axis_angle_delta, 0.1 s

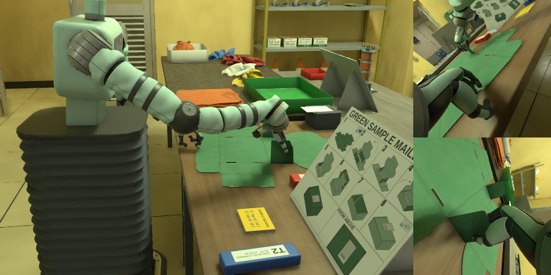R 648 -109 52, 42 -4 -91, 8 100 0, 11, tips 13 27 105, 17 49 105, 3 52 105. L 337 26 12, 7 -21 -97, -93 35 -15, 18, tips 13 -18 91, 14 -61 91, 5 -37 62. Base. Camera 298 -1347 564, 6 93 -35, 100 -7 0

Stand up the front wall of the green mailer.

right gripper: 0.1; thumb: 0.0 0.6 0.0; index: 0.0 -0.5 0.0; middle: 0.0 -0.5 0.0
left position: 0.0 0.0 0.0; gripper: 1.9; thumb: 0.0 0.0 0.0; index: 0.0 0.0 0.0; middle: 0.0 0.0 0.1
base: 0.0 0.0 0.0
